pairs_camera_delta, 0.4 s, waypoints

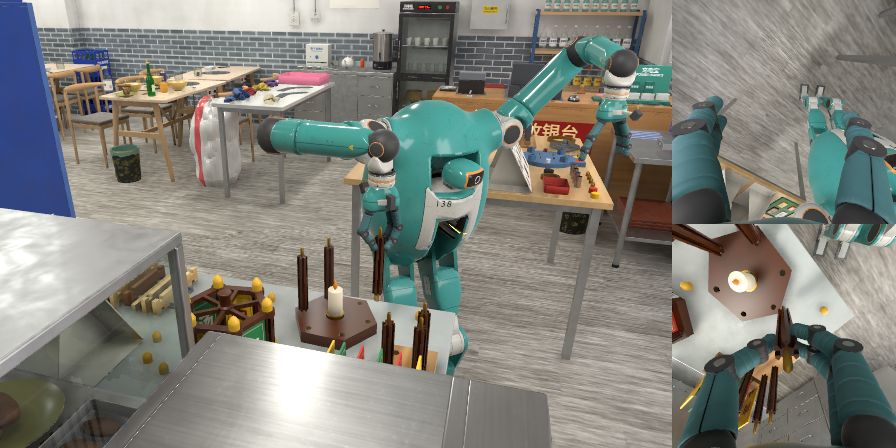R 100 46 1231, 0 91 41, 86 -21 47, 12, tips 0 -14 144, 12 15 146, -12 14 146. L 734 -196 1452, 0 92 39, -93 15 -35, 126, tips 0 75 145, 12 -74 147, -12 -74 147. Base. Camera 756, 0 -92 -39

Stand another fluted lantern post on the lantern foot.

R: position x=-37 y=+3 z=+66 rotation rx=+0.8 ry=-7.2 rz=-3.0 grip=-12 thumb thumb_x=+0 thumb_y=+31 thumb_z=-18 index index_x=+0 index_y=-25 index_z=-12 middle middle_x=+0 middle_y=-24 middle_z=-12 | L: position x=+0 y=+0 z=+0 | base forward=+0 left=+0 turn_left=+0.0
